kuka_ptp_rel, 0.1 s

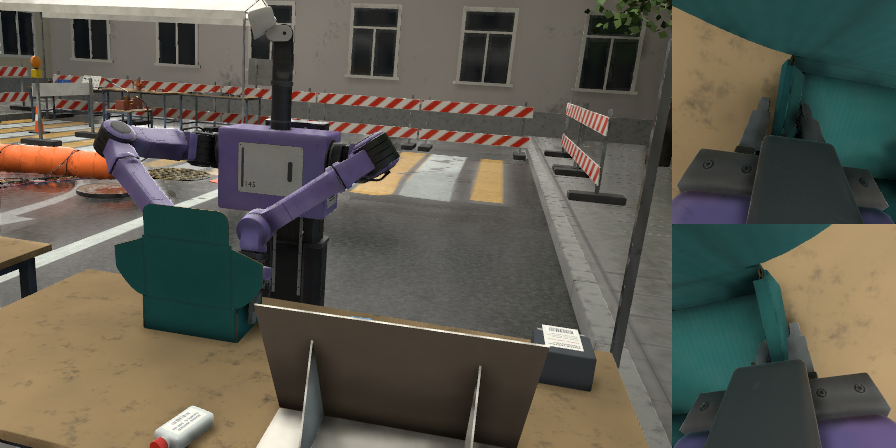R joints 103 30 53 101 -91 -60 95, 539 -122 801, 34 1 -94, 1 -100 -1, 14. L joints 108 25 50 100 -83 -59 95, 540 98 821, 32 -1 -95, 1 -100 1, 34. Torso joints 715. Base. Camera 1730 597 1388, -94 -23 -25, -25 97 6

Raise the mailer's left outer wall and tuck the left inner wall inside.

R: PTP_REL {A1 0.03, A2 0.04, A3 -0.01, A4 0.07, A5 -0.03, A6 0.00, A7 0.03}
R: GRIP(12.1)
L: PTP_REL {A1 0.05, A2 -0.03, A3 -0.03, A4 0.05, A5 0.00, A6 0.00, A7 0.06}
L: GRIP(0.0)
